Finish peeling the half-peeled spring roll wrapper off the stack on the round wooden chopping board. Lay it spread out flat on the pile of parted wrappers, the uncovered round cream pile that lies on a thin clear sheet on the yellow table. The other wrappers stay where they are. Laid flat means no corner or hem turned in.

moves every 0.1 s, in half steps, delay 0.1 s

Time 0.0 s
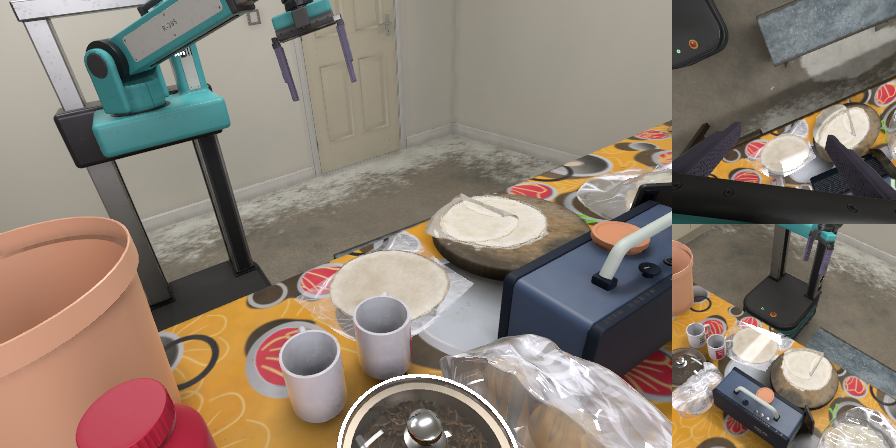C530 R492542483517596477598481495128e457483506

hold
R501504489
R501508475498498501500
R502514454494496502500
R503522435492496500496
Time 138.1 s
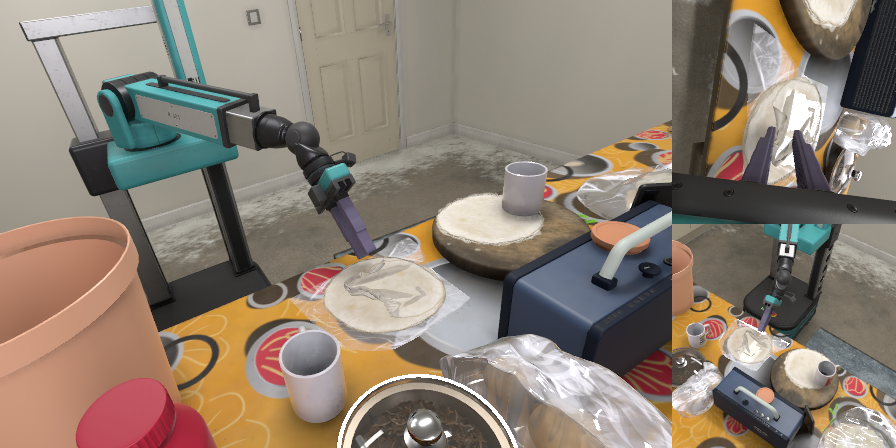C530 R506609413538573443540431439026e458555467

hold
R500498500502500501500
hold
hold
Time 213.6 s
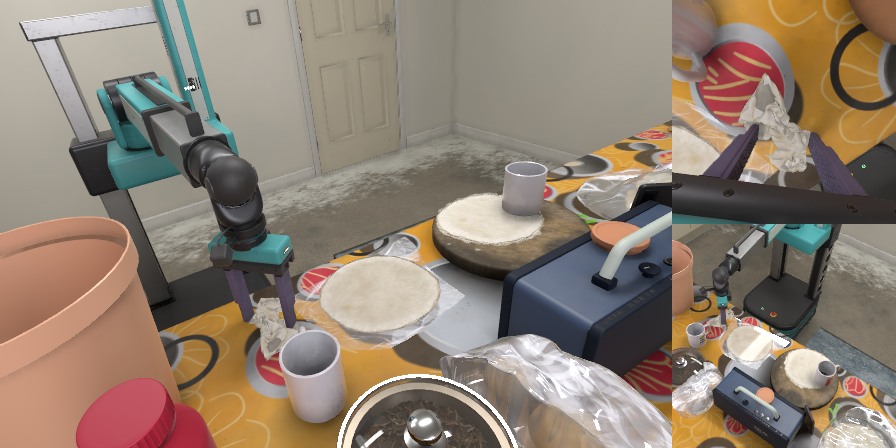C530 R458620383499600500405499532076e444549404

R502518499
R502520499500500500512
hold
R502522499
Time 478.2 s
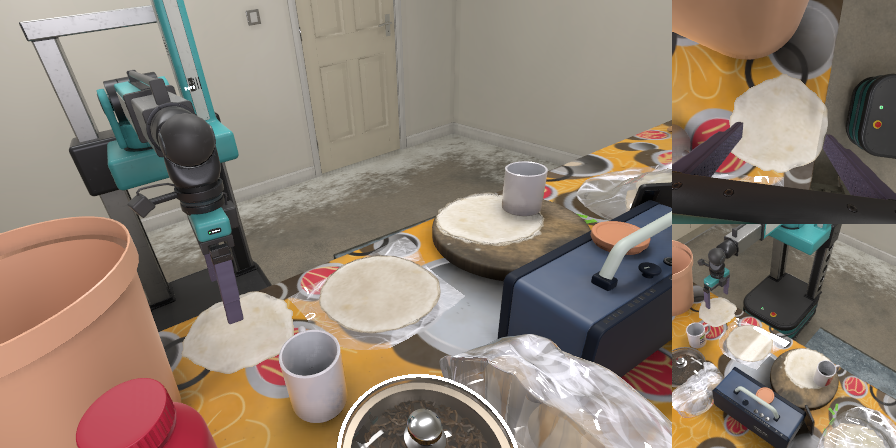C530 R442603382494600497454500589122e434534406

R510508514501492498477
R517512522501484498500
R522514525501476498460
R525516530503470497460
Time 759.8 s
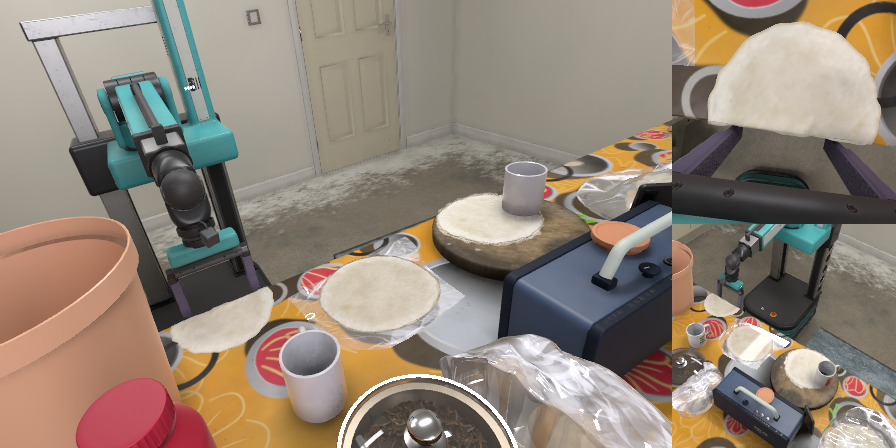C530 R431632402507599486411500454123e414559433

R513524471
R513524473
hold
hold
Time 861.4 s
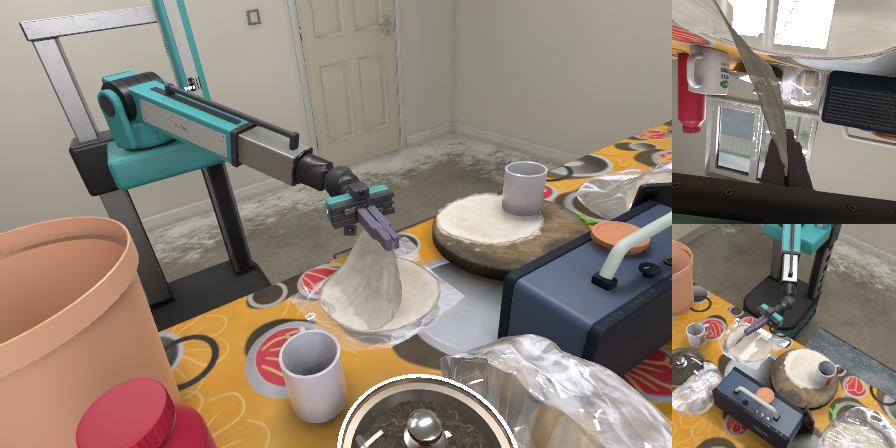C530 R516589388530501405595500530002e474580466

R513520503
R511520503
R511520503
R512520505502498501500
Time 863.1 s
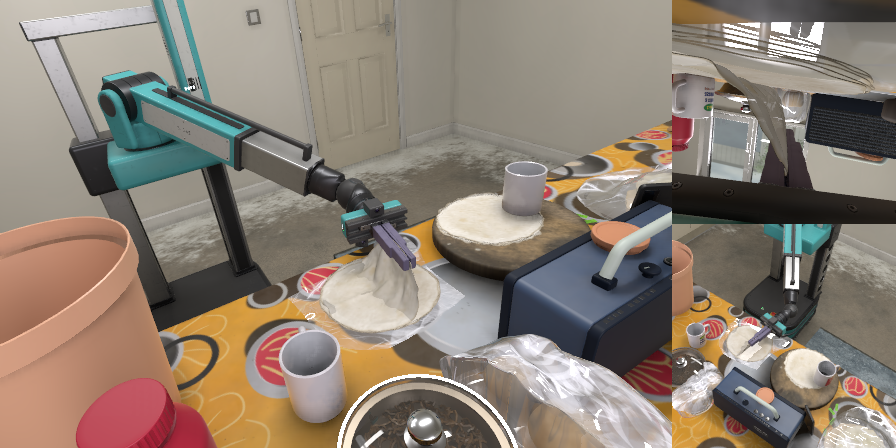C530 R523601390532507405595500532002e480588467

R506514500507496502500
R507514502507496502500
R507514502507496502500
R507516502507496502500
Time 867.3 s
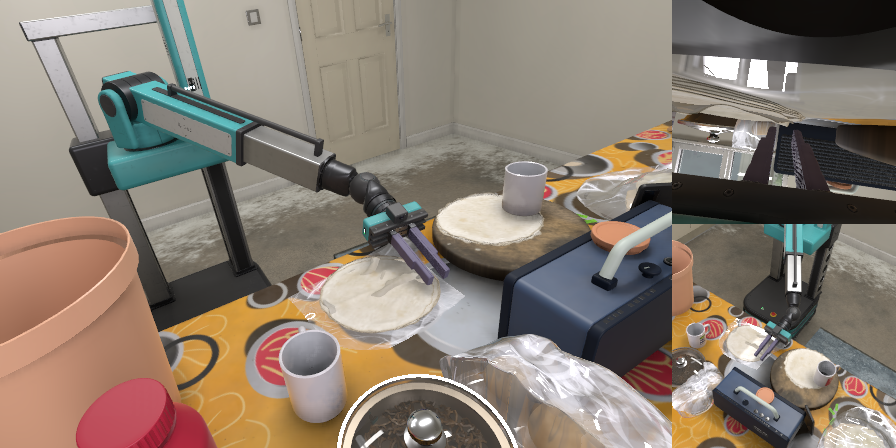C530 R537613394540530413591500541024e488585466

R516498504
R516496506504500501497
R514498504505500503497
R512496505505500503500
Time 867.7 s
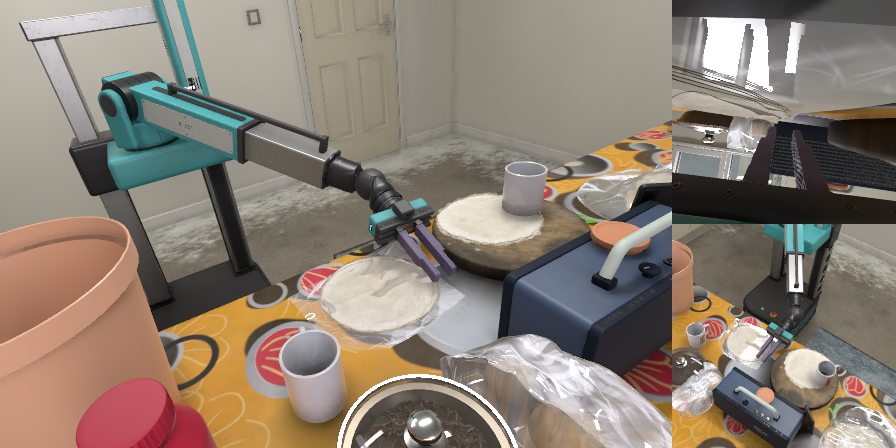C530 R540613395539532414591500541024e491584466

R509494504505500503500
R507488502507500502500
R504482501507500504500
R504478501509500504500
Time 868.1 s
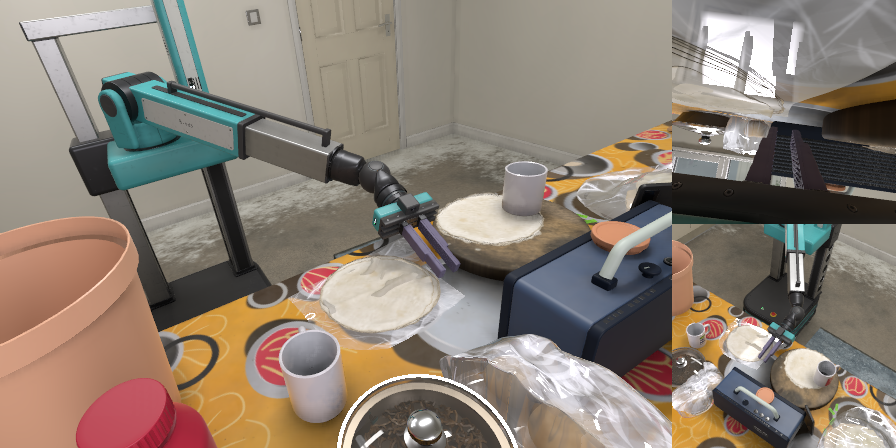C530 R542611396539536415591500541021e493580466

R503476503510500506500
R502472501512500505500
R501472502512500505500
R498470501512500505500
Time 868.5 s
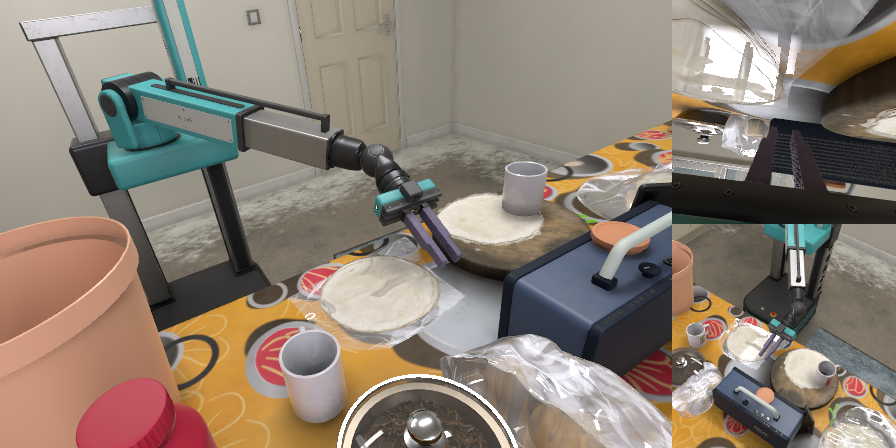C530 R543607396537543418591500541021e495571465

R494468500512500507500
R493464498514500506500
R491464498516500506500
R494470500512500505500
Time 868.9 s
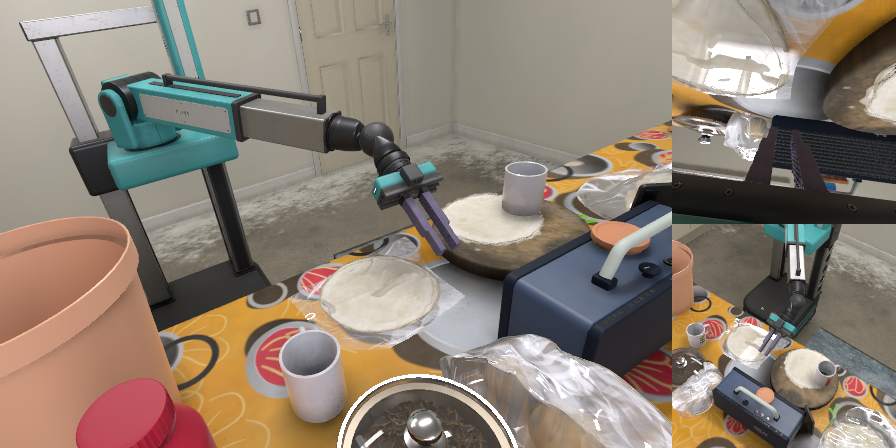C530 R542599396535553423591500541021e495560462

R498484501
R501496502502500501500
R500500500
hold
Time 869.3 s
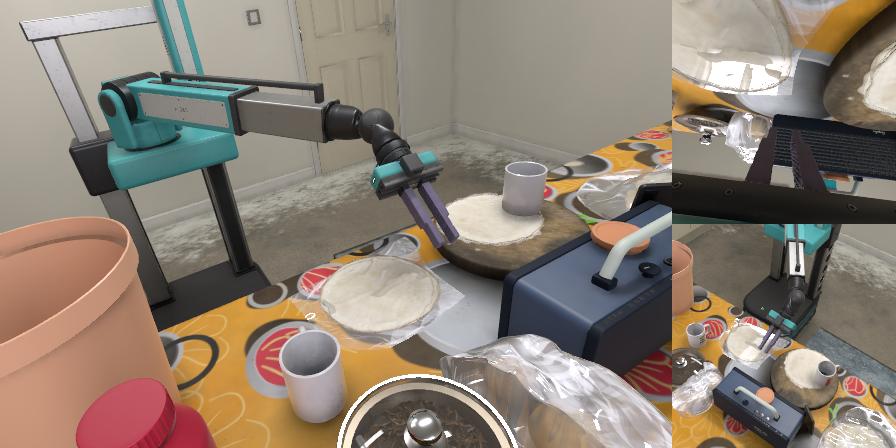C530 R541596396534557425591500541021e495554460

hold
hold
R513494517
R526488534502498499500
R537484552
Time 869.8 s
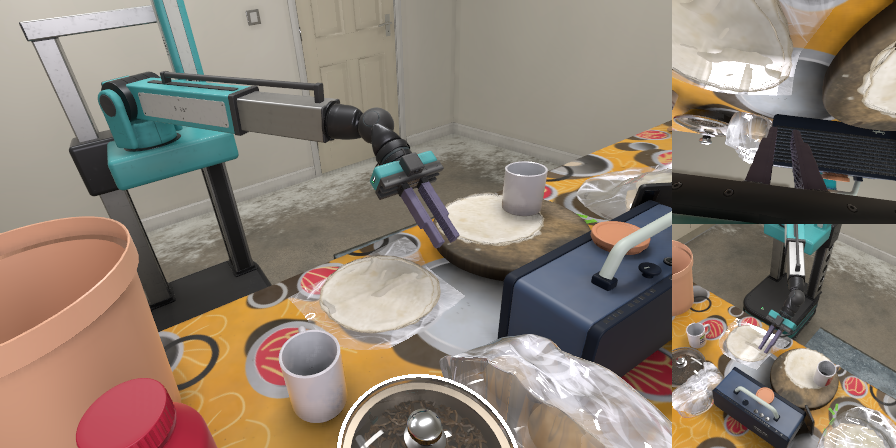C530 R542596397534557426591500541021e496553461

R541486559504498499495
R547490566503498497500
R546494566505496496493
R546500568506496498500
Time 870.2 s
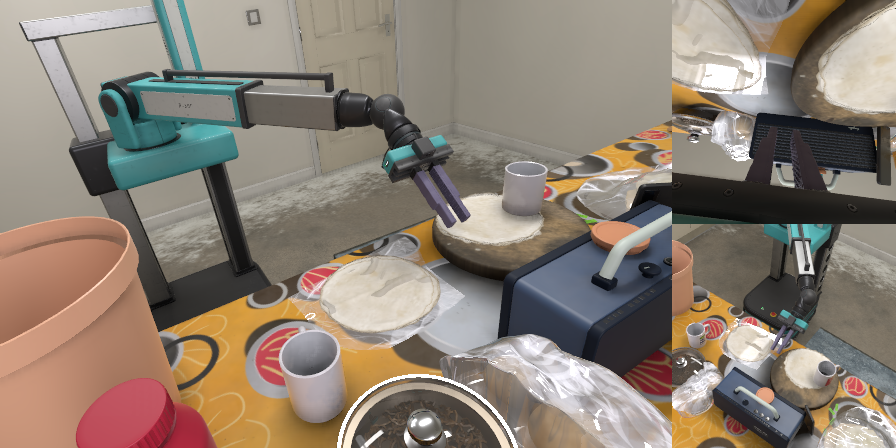C530 R550593409536559427590498543021e502550470

R546502568506496498500
R550508567506496498500
R551512565506496498500
R552516558
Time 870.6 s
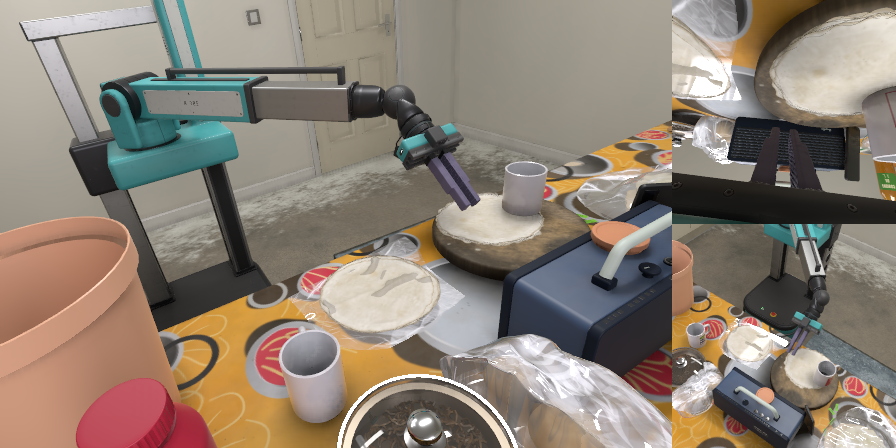C530 R560593423538561430589495545014e510549480

R552520552503498497500
R546522537
R538520523
R522512511
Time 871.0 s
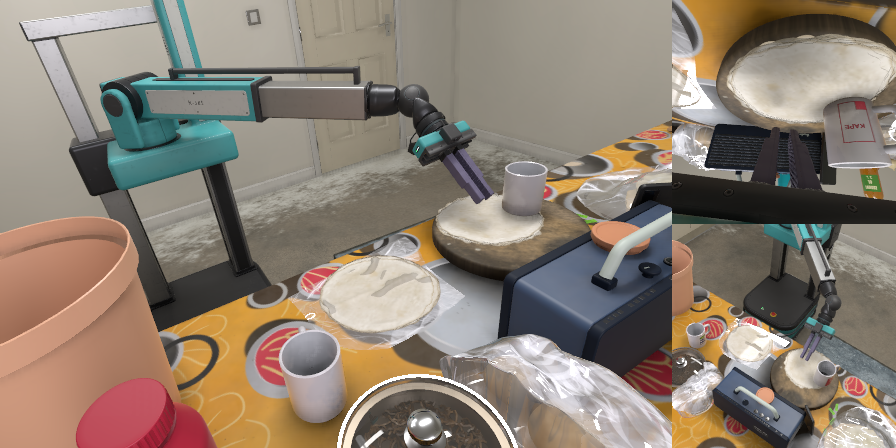C530 R571597434540562432589493546014e519552488

hold
hold
hold
R502500499
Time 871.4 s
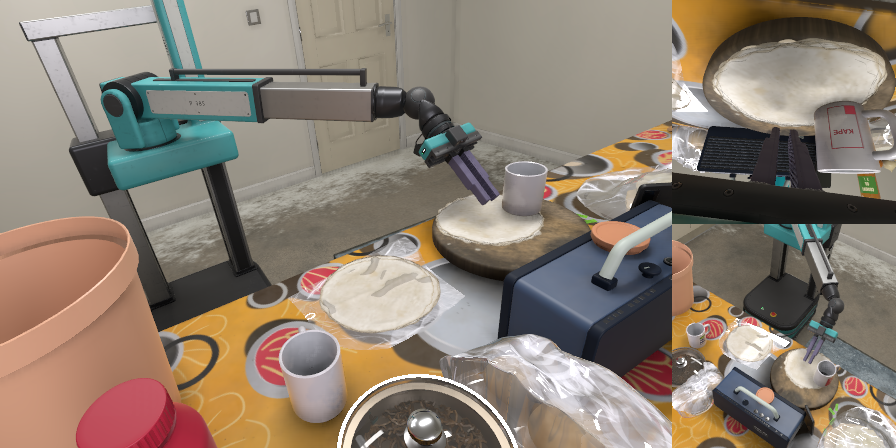C530 R573599435540562432588493546014e521553489

hold
hold
R509510502
R518522503
R524534506
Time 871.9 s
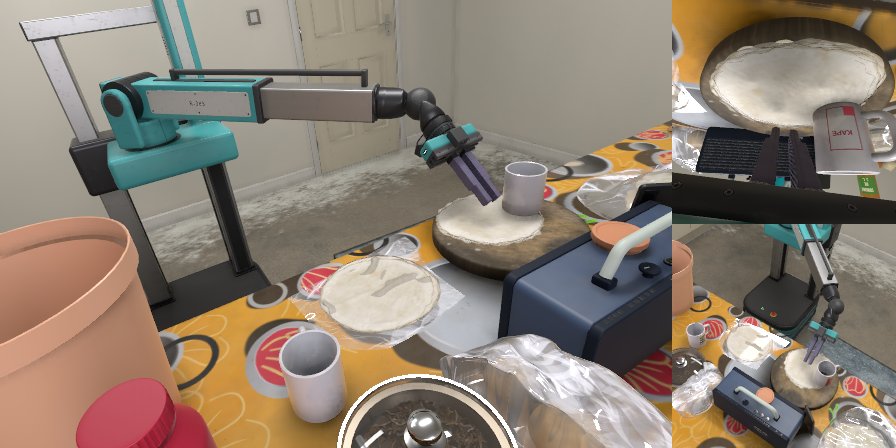C530 R575600435540562433588493546014e522554489

R522538504
R515534502
R506526500
R502514501
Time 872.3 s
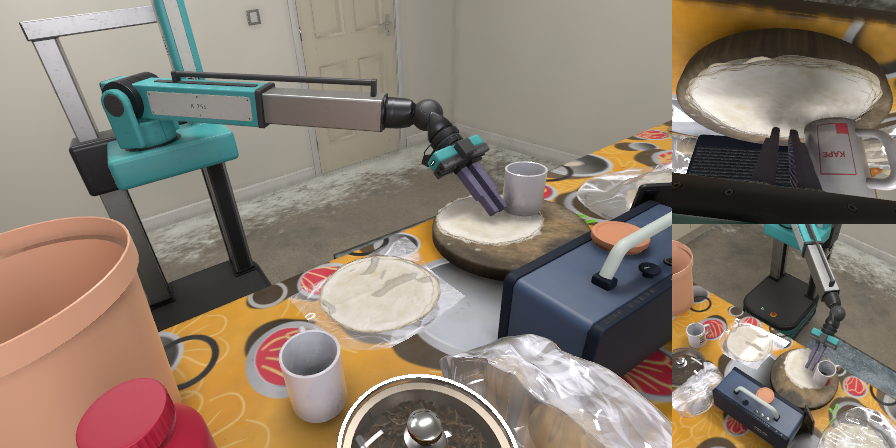C530 R579607436540562432588493546014e526560490

R500506500
hold
hold
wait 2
R500504500
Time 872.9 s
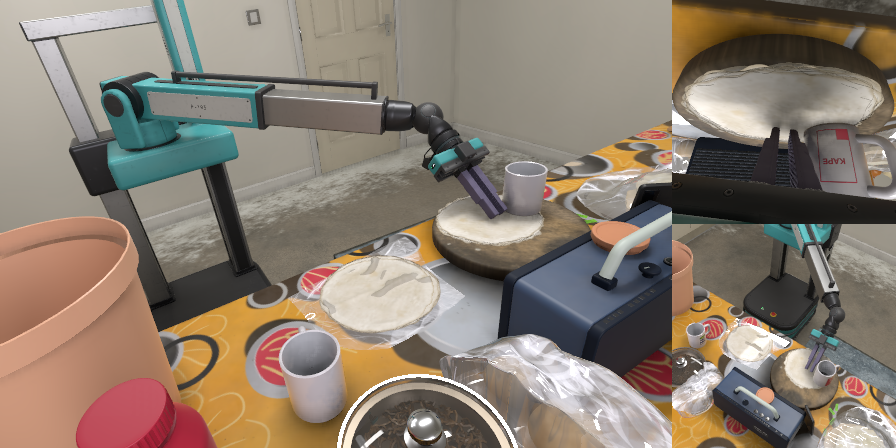C530 R579609436540562432588493546014e526562490

R500506500
R500508500
R500508500
hold
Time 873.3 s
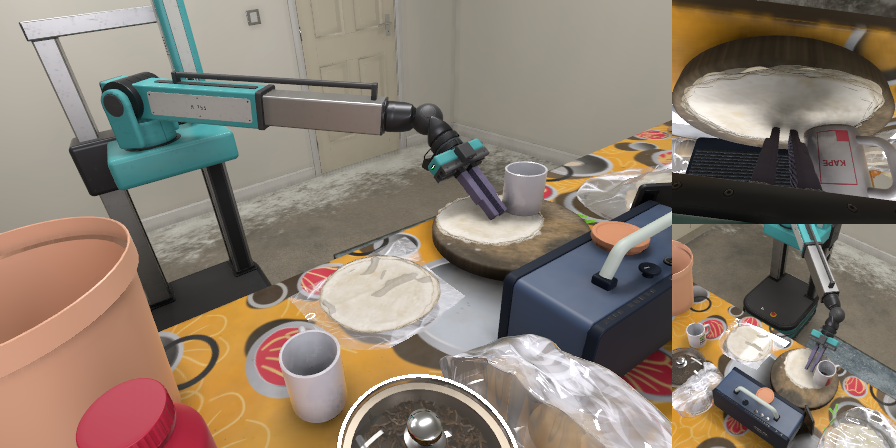C530 R579609436541561432588493546014e526563490

R502508501501500502511
hold
R505506503502500499522
R507508504
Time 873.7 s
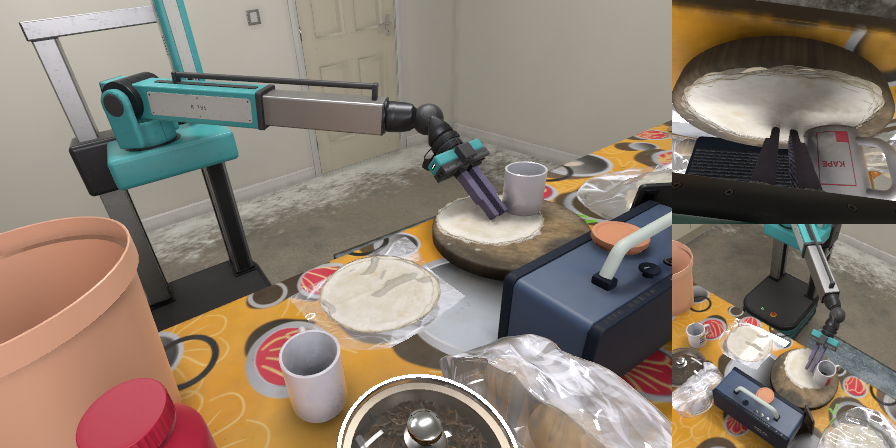C530 R579609436540561432588494546015e527563490

R507508504502502501524
R507508502
R504510501502500501511
R507508502
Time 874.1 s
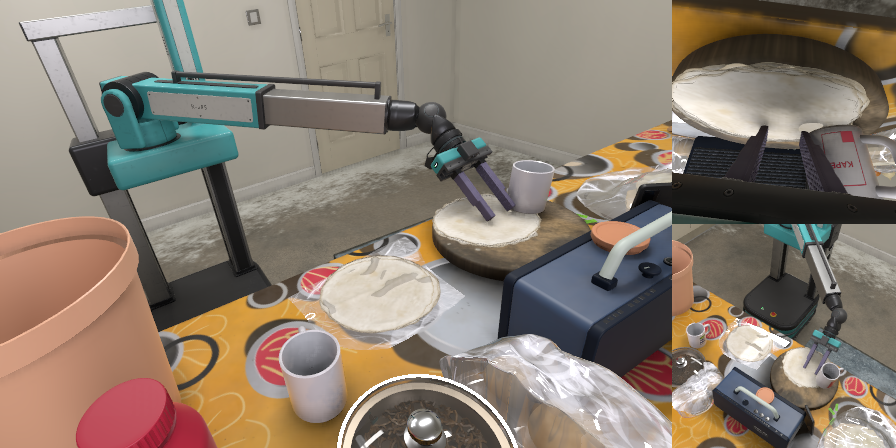C530 R581609437540561432588494546057e529563491

R507508502502500499511
R507508504
R507508502502502499512
R509508504
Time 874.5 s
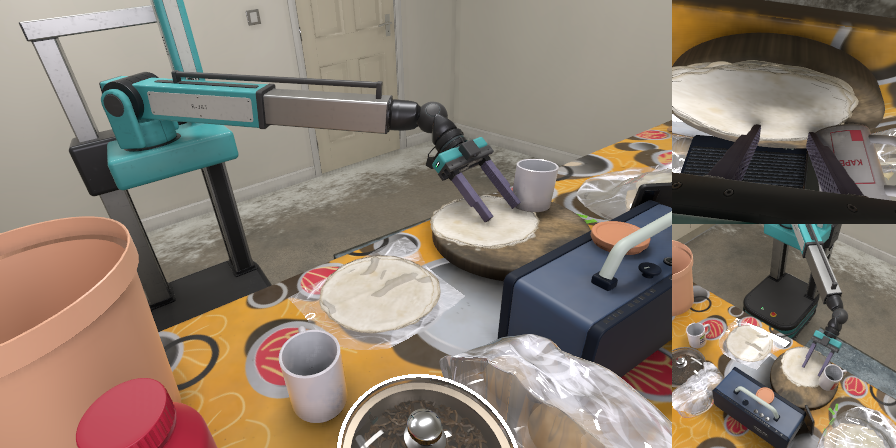C530 R582609438540561432588494547079e529563491

R507510504504500499511
R508508506
R507508504504500499511
R510510506
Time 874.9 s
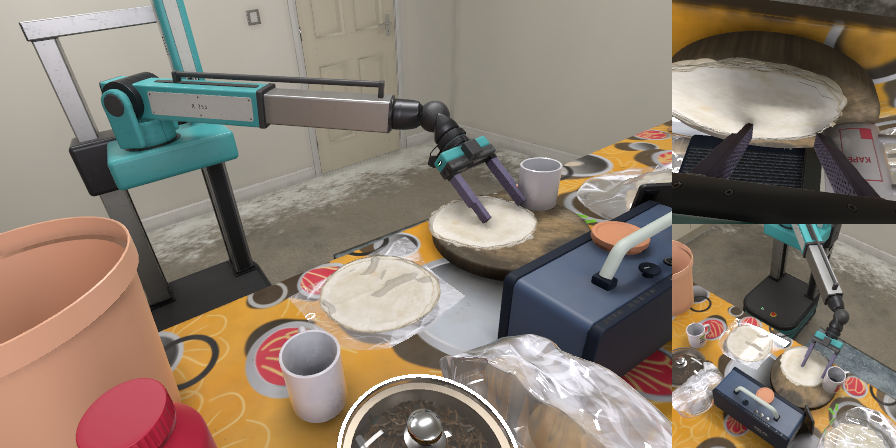C530 R583608438540561432588494546102e531563492

hold
R505510503
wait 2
R504510501503500497497
R508510498
R509510493
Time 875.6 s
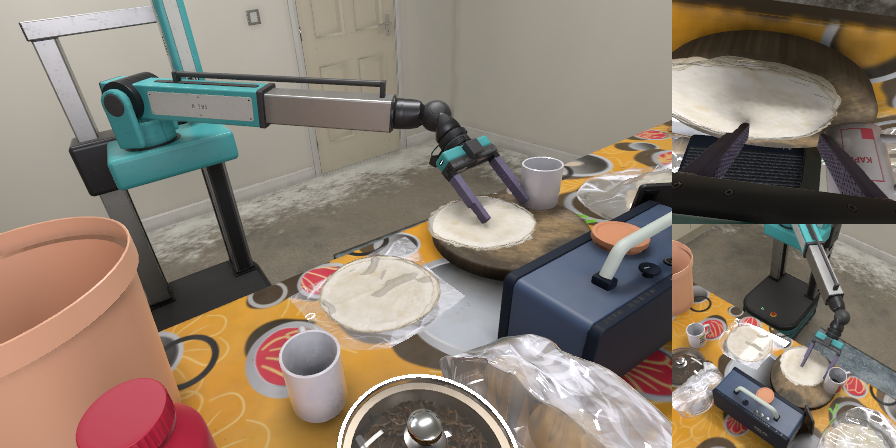C530 R583608438539561431589495546104e532563492

R507510490503500497496
R506510490503500497493
R506510490
R506510490504498499496
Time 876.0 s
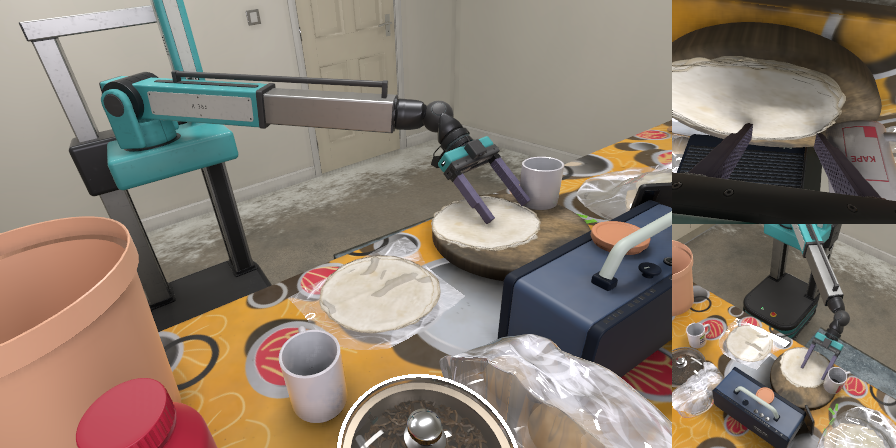C530 R584608437539561431589494546094e533563491

R505510488
R506510490
hold
hold
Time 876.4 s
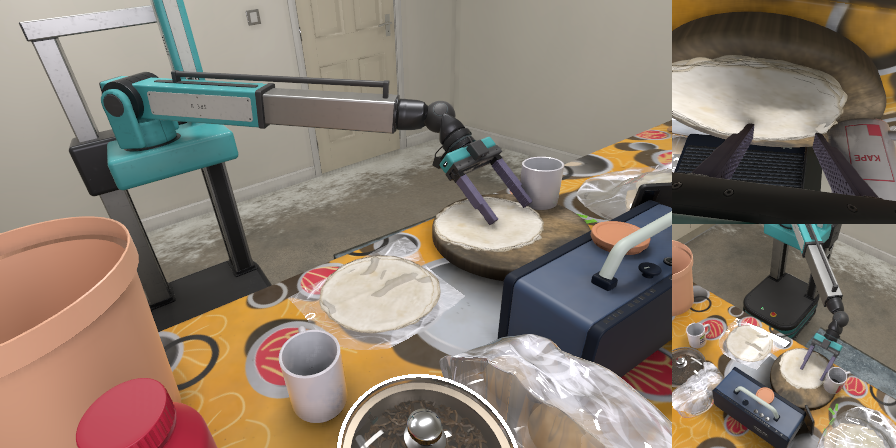C530 R585608435540562432589494546090e534562489

hold
R491490507502496499500
R480474516502492499506
R474452532502486501500
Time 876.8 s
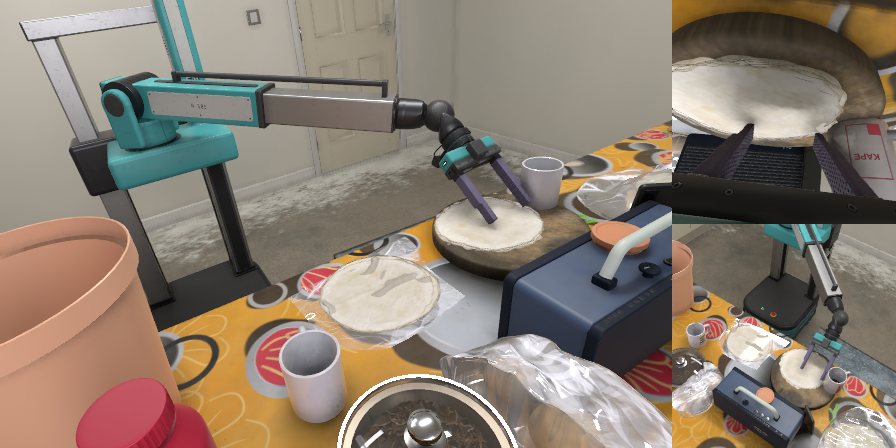C530 R584607436540562433588495548090e533562489

R472436549503480503513
R479428564504474505500
R485424571502470508503
R502422572502470508500
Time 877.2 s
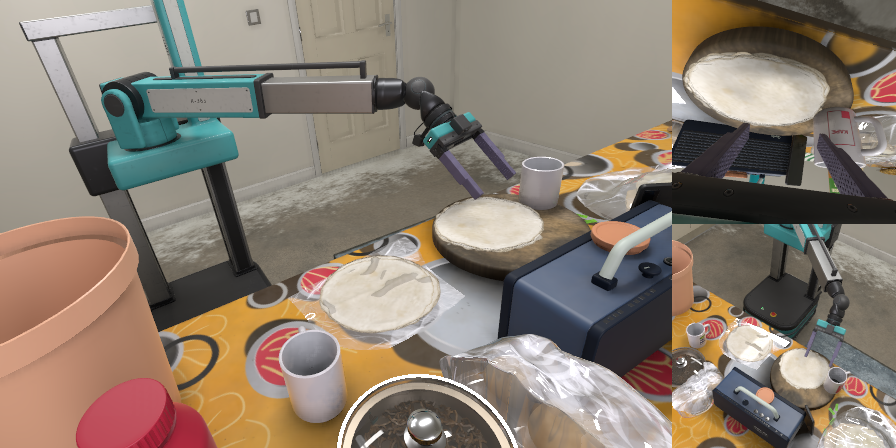C530 R579594447548564441580496560106e522550493

R520428571502472508500
R547448555502476506500
R566470536501482504500
R566494515502490501500
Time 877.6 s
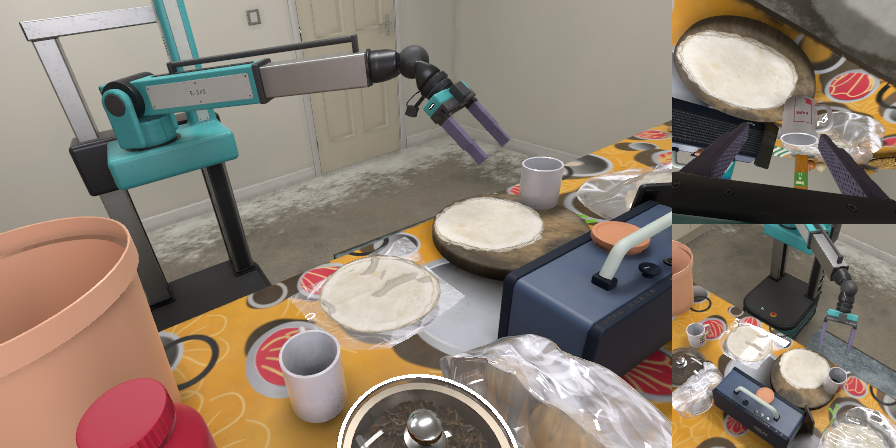C530 R585581460555567451567499574106e520535499

R551510502
R526510497
R510504497
hold
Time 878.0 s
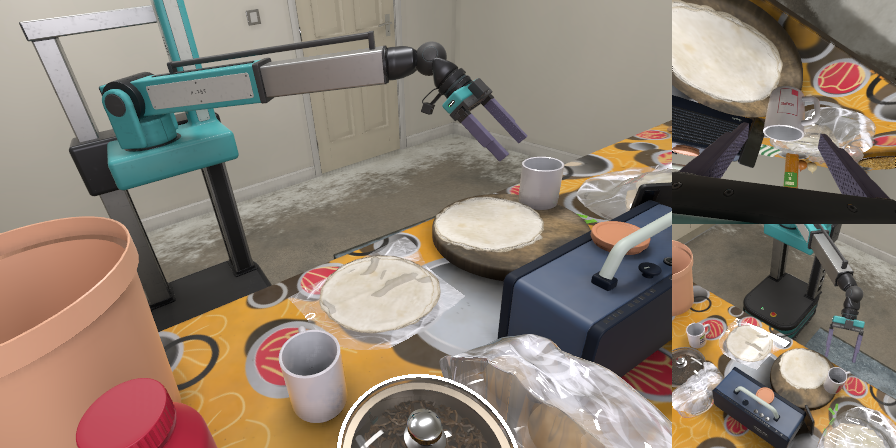C530 R594582461556568453565498576106e530535498

hold
R512514492500502500500
R528528482498504501503
R543544467498508501500
R551554459498510501500
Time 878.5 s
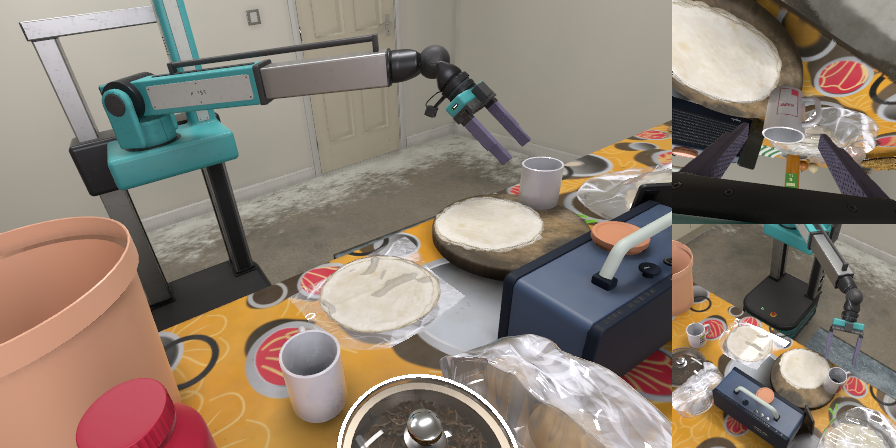C530 R596585459556568452566499575106e533537497

R550558455498512501500
R546554458498510501500
R534542466
R522530475500502500500
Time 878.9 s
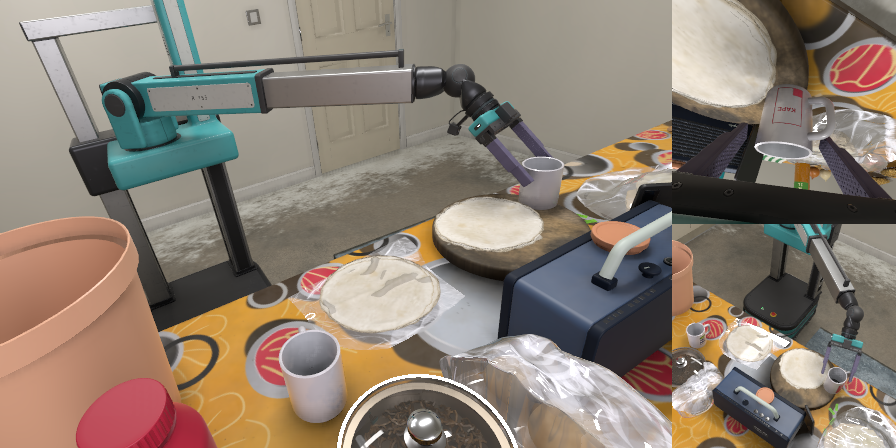C530 R607596450551568447571500570109e546547492

R511516487499502498500
hold
hold
R500498500500500500460
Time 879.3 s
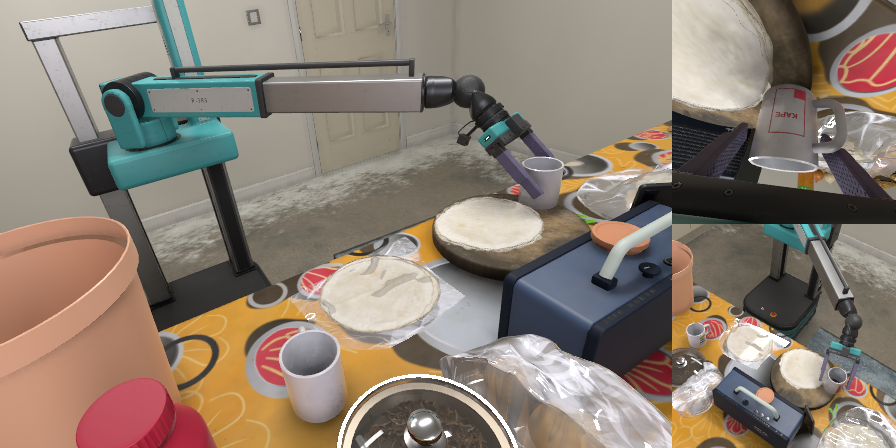C530 R610600447551567446572500569109e550552490

R500500500500500500460
R500500500500500500460
R500500500500500500460
R500500500500500500460
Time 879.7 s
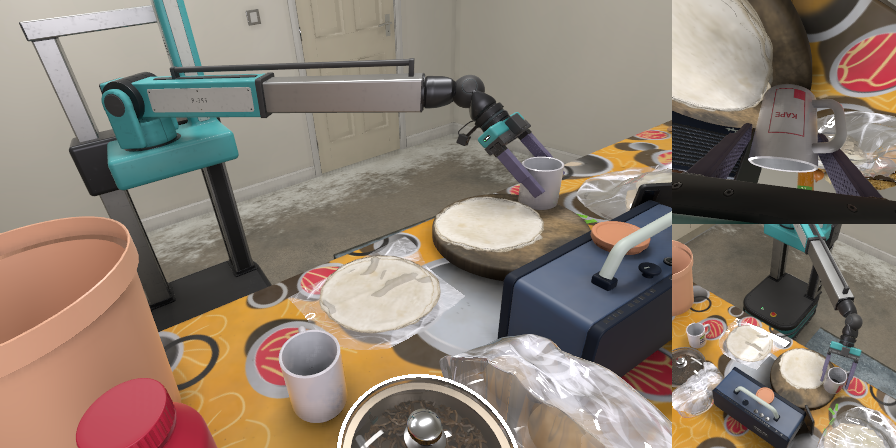C530 R610600447551567446572500569086e550552490

R500500500500500500490
R500500500500500500490
R500500500500500500490
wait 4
R501498502
R503494503
R504488505
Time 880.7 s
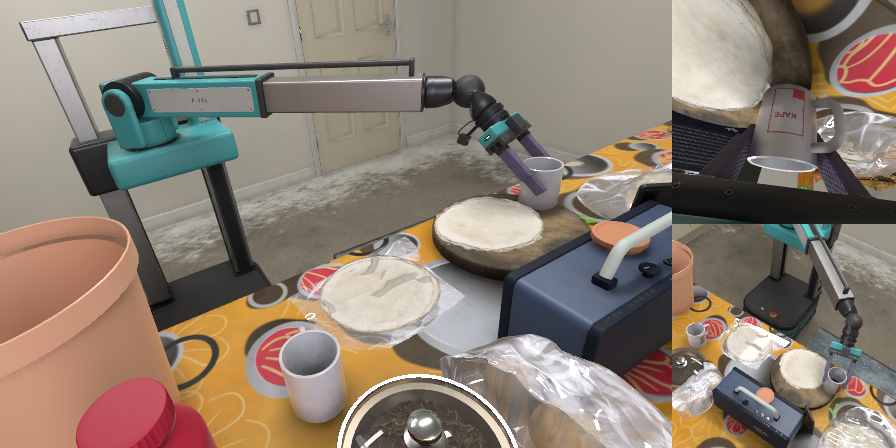C530 R610600447551567446572500569081e550552490

R502482506
R500476506
R498470507
R497468503
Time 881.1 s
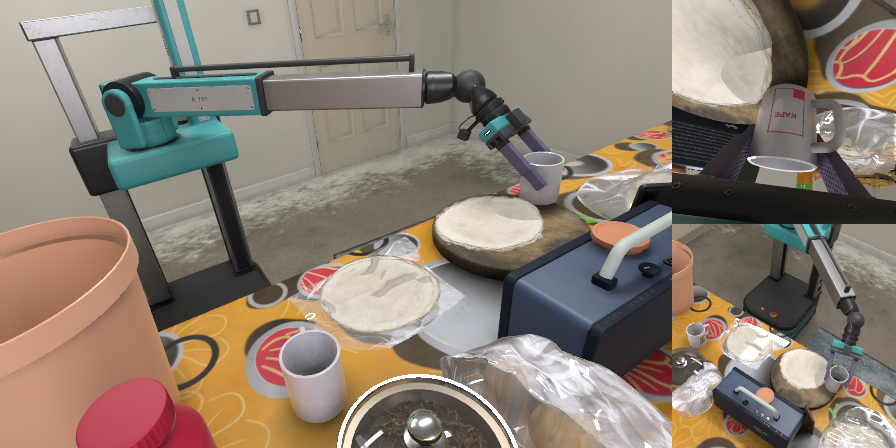C530 R610597448551567446572500569081e550549491

R496470501
R498480501
hold
hold
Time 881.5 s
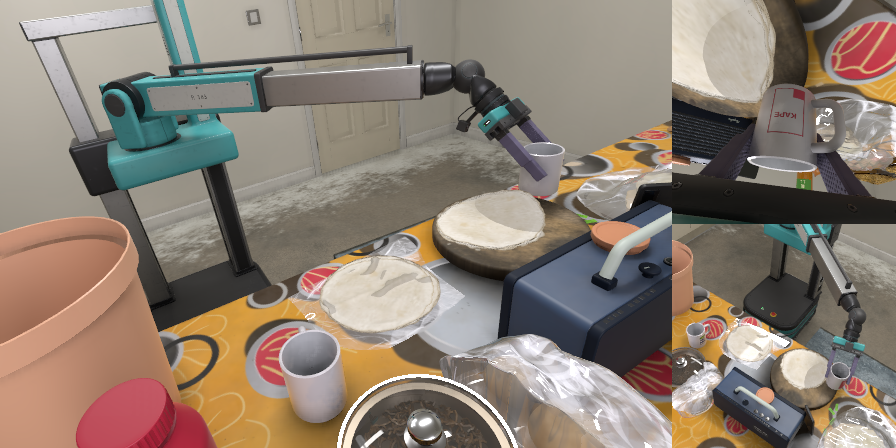C530 R610592448551567446572500569081e550544491

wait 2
R489492484
R476486467
R464482446
R456482431
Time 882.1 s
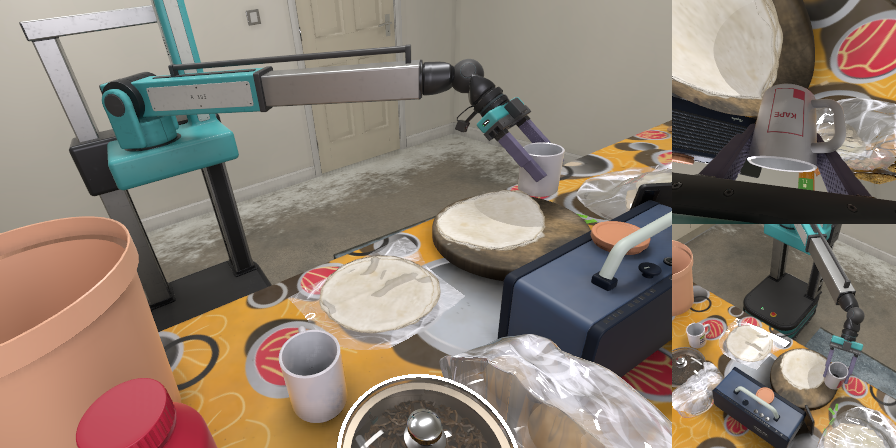C530 R608591445551567446572500569081e548543489

R448486419500502500500
R442490410500504500500
R441494408500506500500
R442496410500506500500
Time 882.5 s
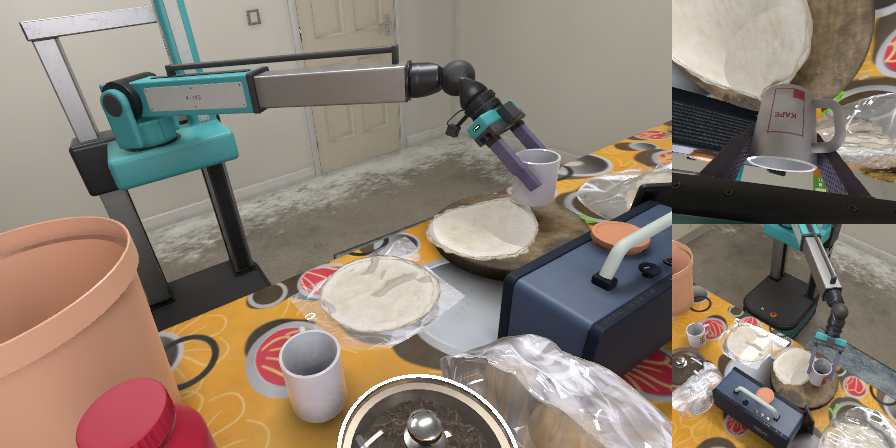C530 R597589429550567446573500568081e538541475

R438500411500508500500
R436502412501510502500
R434502413501510502500
R433502415498510501500
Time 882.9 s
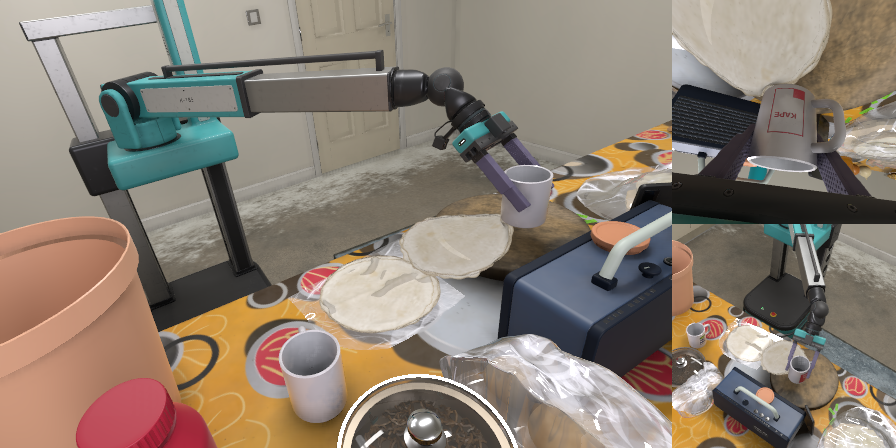C530 R585589411547568443577500564081e528541460

R429504418498510501500
R426506421500510500500
R424506422500510500500
R423506424500510500500
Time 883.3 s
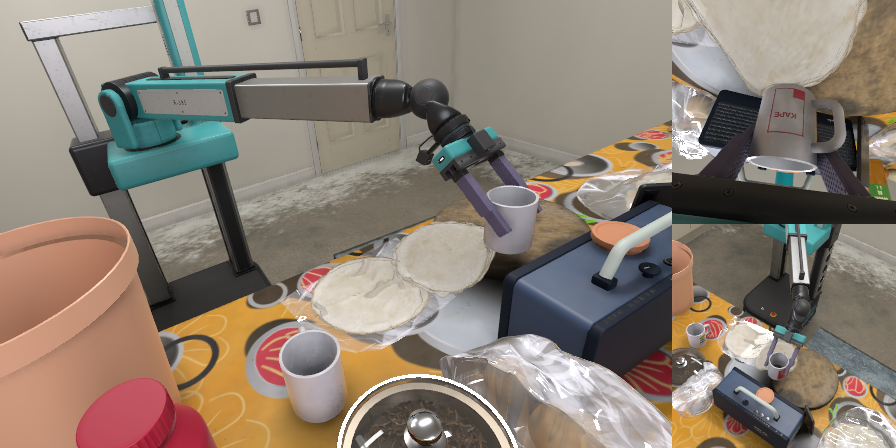C530 R570590393543567440581500559081e518542447

R421506427500510500500
R418508430500508500500
R417508432500508500500
R415508434498508501500
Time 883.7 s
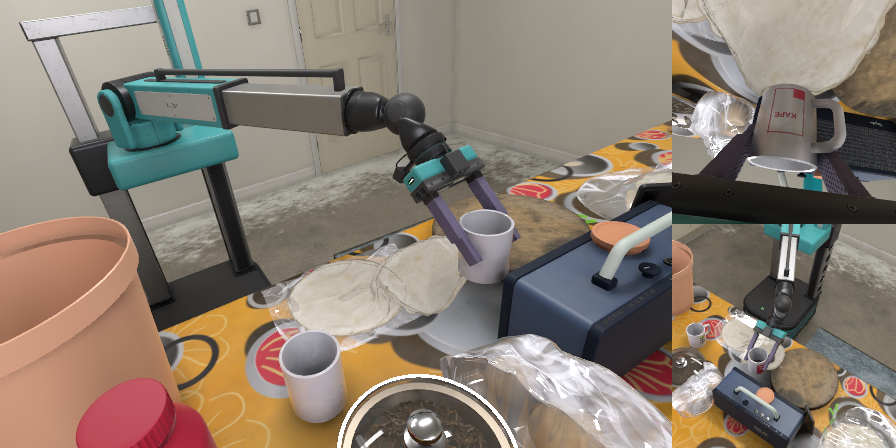C530 R554592378540567438585500553081e505544435

R413510435499508502500
R412510437501506502500
R411510442500504500500
R410512444
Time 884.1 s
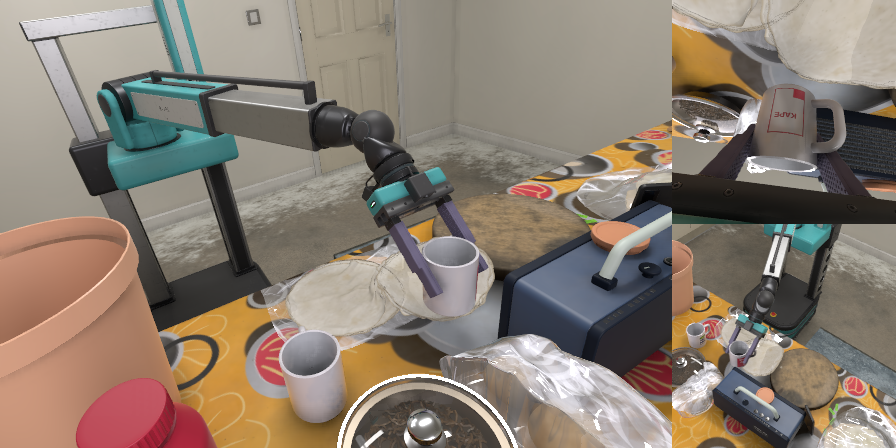C530 R536594364536568436587500549081e491546425

R410516446500502500500
R413522450
R429532462
R449542475
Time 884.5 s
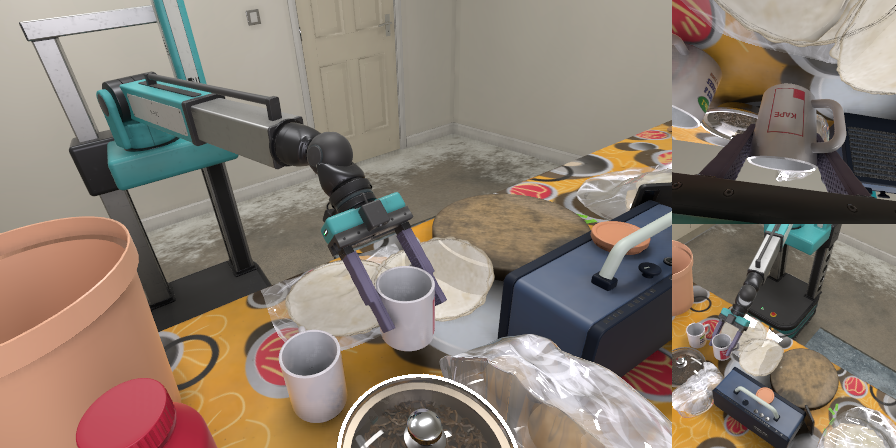C530 R517598353535567435588500548081e475550416

R474540489
R490530494
R498516501
hold
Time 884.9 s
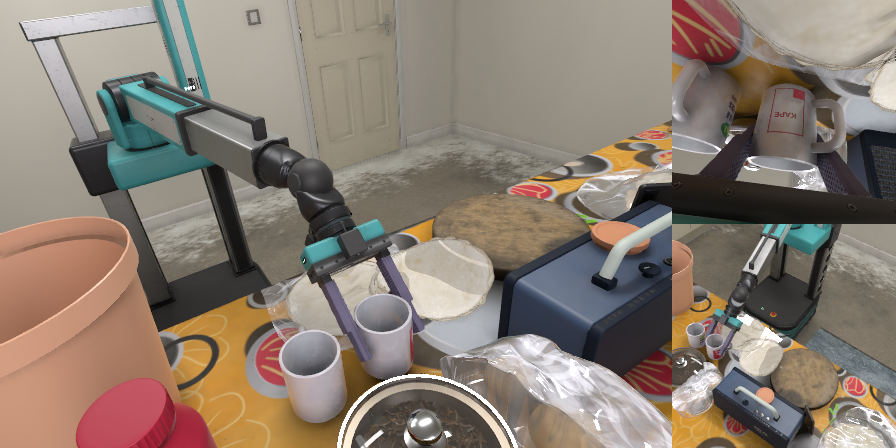C530 R510606349535567435588500548081e469557413

R501498502
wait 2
R500498500
R500500500500500500516
hold
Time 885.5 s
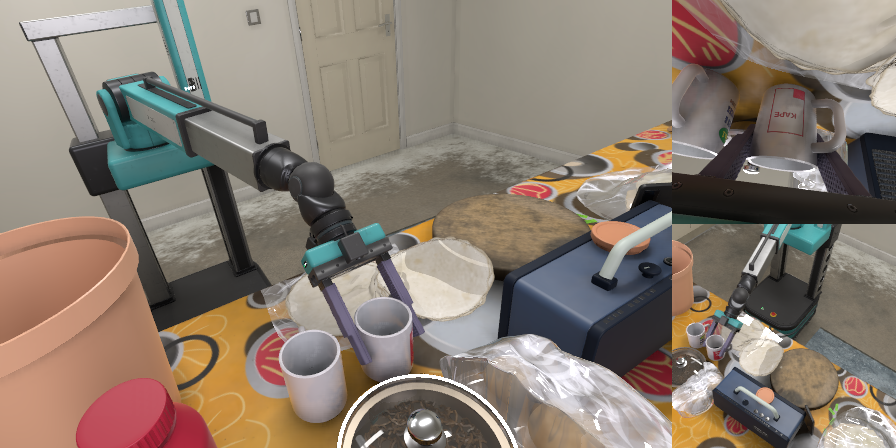C530 R510607349535567435588500548081e469557413

hold
hold
hold
hold
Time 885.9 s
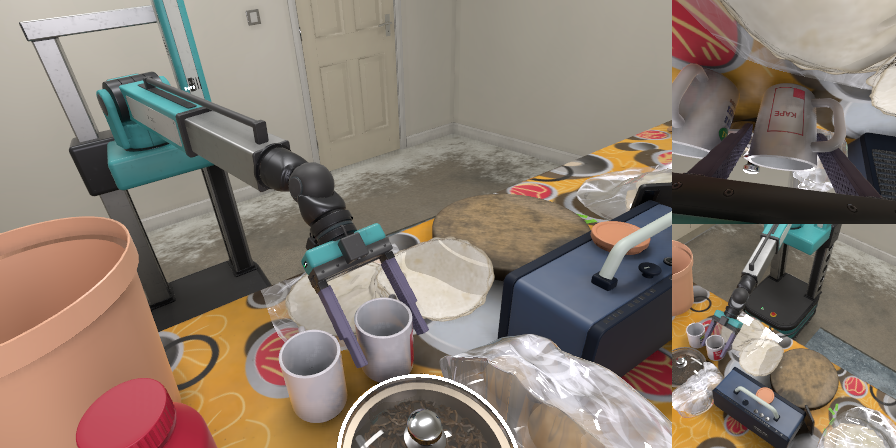C530 R510607349535567435588500548097e469558413

R499500502
R491488513
R485470527
R479454545
R476444556
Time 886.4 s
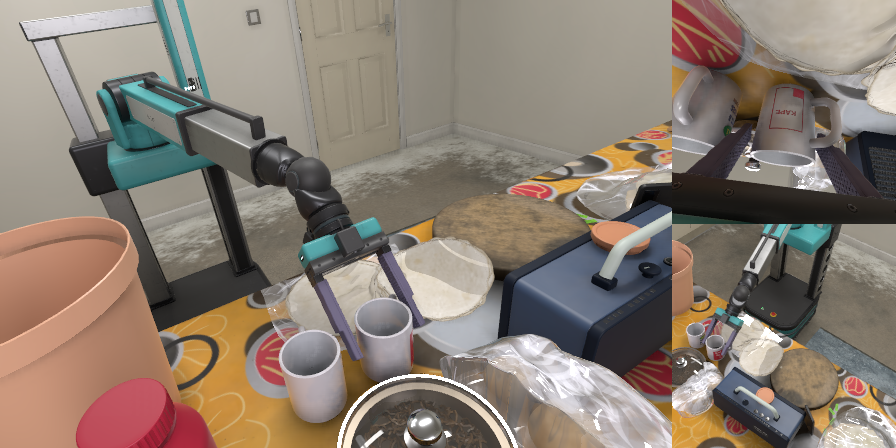C530 R509605352535567435588500548097e467555416

R479436566
R486434575
R500438581
R511444584500500500474
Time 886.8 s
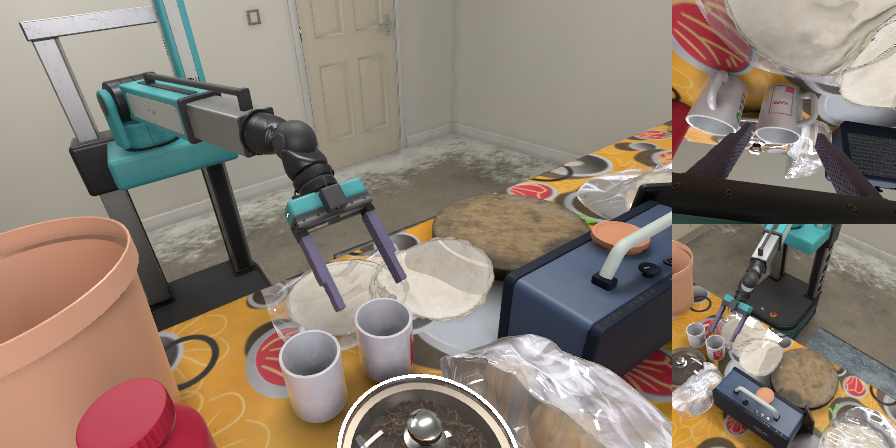C530 R505592366535567435588500548097e463544429

R524452587500502500500
R533460586500504500468
R545468585502506499500
R551476585502506499489
